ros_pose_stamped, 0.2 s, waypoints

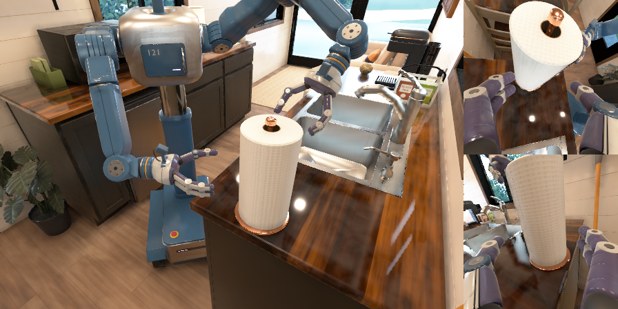R 669 100 155, 22 97 -2, 97 -23 -12, 121, tips 0 -69 146, 12 68 147, -12 69 147. L 651 334 272, 27 -63 -72, -76 -60 24, 88, tips 0 56 146, 12 -48 146, -12 -50 147. Camera 1183 53 571, -80 16 -58, 20 98 0
right_pose: {position: {x: 0.6687, y: 0.1000, z: 0.1545}, orientation: {x: -0.584, y: -0.412, z: -0.521, w: 0.466}}
right_gripper: {position: 0.1207}
right_thumb: {thumb_x: 0.0000, thumb_y: -0.0693, thumb_z: 0.1458}
right_index: {index_x: 0.0115, index_y: 0.0683, index_z: 0.1470}
right_middle: {middle_x: -0.0115, middle_y: 0.0686, middle_z: 0.1467}
left_pose: {position: {x: 0.6512, y: 0.3337, z: 0.2718}, orientation: {x: 0.853, y: -0.367, z: 0.270, w: 0.255}}
left_gripper: {position: 0.0884}
left_thumb: {thumb_x: 0.0000, thumb_y: 0.0564, thumb_z: 0.1457}
left_index: {index_x: 0.0115, index_y: -0.0484, index_z: 0.1465}
left_middle: {middle_x: -0.0115, middle_y: -0.0498, middle_z: 0.1468}

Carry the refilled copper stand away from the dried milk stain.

right_pose: {position: {x: 0.6687, y: 0.0992, z: 0.1546}, orientation: {x: -0.585, y: -0.412, z: -0.521, w: 0.466}}
right_gripper: {position: 0.1214}
right_index: {index_x: 0.0115, index_y: 0.0686, index_z: 0.1469}
right_middle: {middle_x: -0.0115, middle_y: 0.0680, middle_z: 0.1465}
left_pose: {position: {x: 0.6583, y: 0.3119, z: 0.3128}, orientation: {x: 0.901, y: -0.311, z: 0.245, w: 0.179}}
left_gripper: {position: 0.0708}
left_thumb: {thumb_x: 0.0000, thumb_y: 0.0484, thumb_z: 0.1457}
left_index: {index_x: 0.0115, index_y: -0.0364, index_z: 0.1465}
left_middle: {middle_x: -0.0115, middle_y: -0.0378, middle_z: 0.1468}
